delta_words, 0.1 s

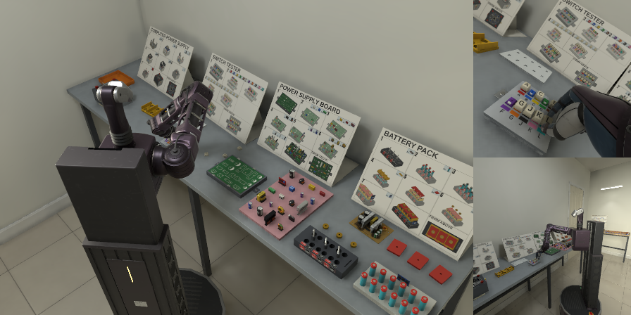R -342 1167 1544, -12 98 16, 74 -2 67, 5, tips 12 27 105, 13 52 105, 6 37 60, -8 34 53, -18 33 48. Base. Camera 1210, -4 64 77, 100 6 0

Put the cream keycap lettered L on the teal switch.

R down 1 close 3t500503499i501497499m500500501r500500500l500500500 B500500500
